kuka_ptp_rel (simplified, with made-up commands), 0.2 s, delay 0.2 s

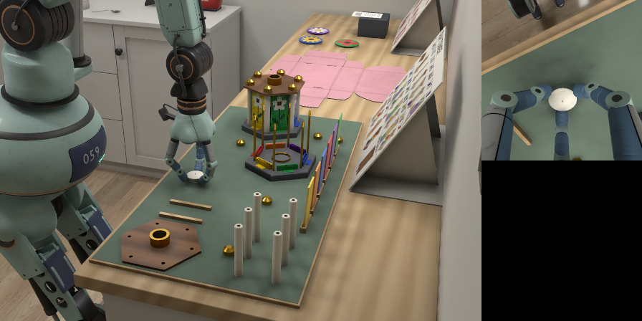R joints 2 29 133 1 10 -39, 329 -11 28, 0 0 -100, 81 59 0, 33, tips 0 -23 146, 21 13 146, -22 13 146. Torso joints 286. Base. Camera 767 -1017 634, -28 84 -46, 95 32 0

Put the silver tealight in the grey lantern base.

PTP_REL {A1 -0.16, A2 -3.25, A3 0.39, A4 -0.33, A5 2.85, A6 0.48}
GRIP(18.1)
